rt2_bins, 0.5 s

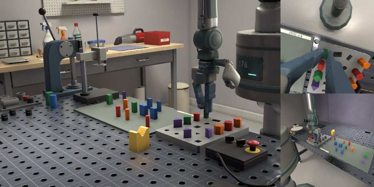R 408 70 59, 0 0 -100, -22 98 0, 12. Base. Camera 1148 1090 425, -41 -88 -24, -90 43 -4

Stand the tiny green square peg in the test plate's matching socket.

0 128 128 114 128 128 128 254 128 128 128
